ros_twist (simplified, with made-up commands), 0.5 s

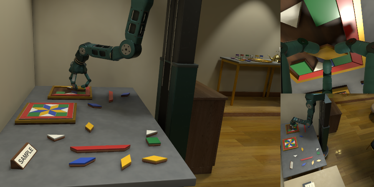R 357 -268 37, 0 0 -100, -56 83 0, 33, tips 0 -25 135, 21 12 136, -22 13 136. Base. Camera 420 1167 419, -28 -92 -27, -96 27 7

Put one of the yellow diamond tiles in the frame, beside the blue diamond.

twist: {linear: {x: -0.005, y: 0.000, z: -0.001}, angular: {x: 0.00, y: 0.00, z: 0.01}}
gripper: {position: 0.019}
thumb: {thumb_x: 0.000, thumb_y: 0.000, thumb_z: 0.000}
index: {index_x: -0.002, index_y: 0.003, index_z: 0.000}
middle: {middle_x: -0.002, middle_y: 0.000, middle_z: 0.002}
cmd_vel: {linear: {x: 0.000, y: 0.000}, angular: {z: 0.000}}
